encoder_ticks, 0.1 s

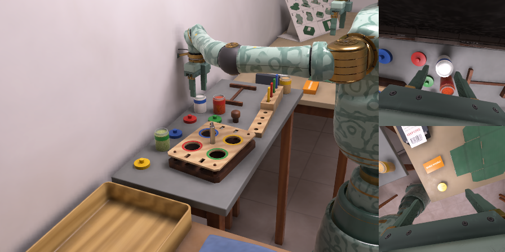R joints 149 79 -125 117 147 -123 71, 382 -400 224, 0 -1 -100, 14 -99 1, 110. L joints 93 22 -84 54 119 -109 75, 632 211 92, 0 0 -100, 14 -99 0, 62. Torso joints 309. Base. Camera -338 1256 705, 62 -63 -47, -73 -68 -5
3740,2949,620,3381,3715,649,2851,110,3106,2303,1087,2660,3401,803,2896,62,309,0,0,2048

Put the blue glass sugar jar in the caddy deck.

3741,2949,621,3381,3715,649,2851,110,3086,2291,1087,2652,3368,836,2884,62,309,0,0,2048
